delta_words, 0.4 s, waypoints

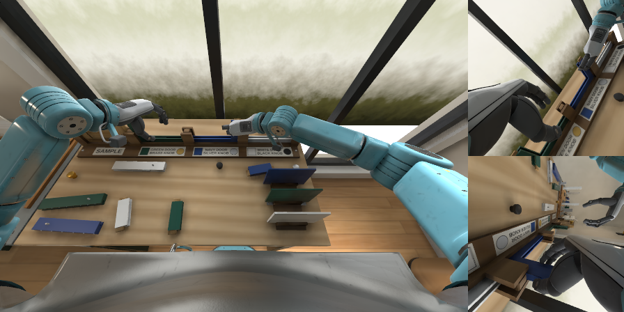R 11 450 438, -13 67 73, -99 -1 -16, 36, tips 15 21 124, 24 69 126, 7 75 126. L -238 355 340, 8 98 19, -37 20 -91, 49, tips 16 -15 124, 24 -79 125, 7 -79 125. Base. Head 0 56. Camera 572, 0 83 56, 100 0 0

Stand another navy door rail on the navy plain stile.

R right 19 up 32 near 32 tipnear 1 cw 3 tipleft 2 open 8t500497500i500507500m500501499 L right 137 down 36 near 15 tipnear 3 ccw 7 tipright 7 open 1t500500500i500500500m500500500 B500500500
